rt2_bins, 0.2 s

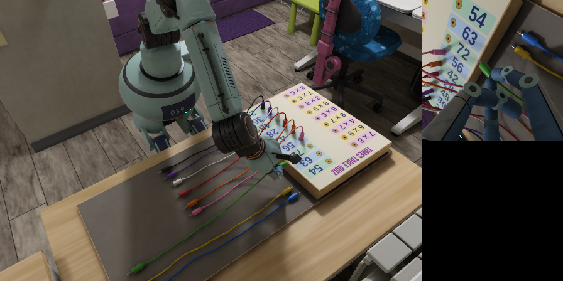R 549 31 82, 0 55 -83, 0 -83 -55, 14, tips 0 28 102, 8 2 144, -9 2 144. Base. Camera 948 -387 780, -61 34 -72, 54 84 -7

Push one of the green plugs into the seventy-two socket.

0 127 141 144 84 128 129 255 128 128 128 128 128 128 128 128 128 128 128 128
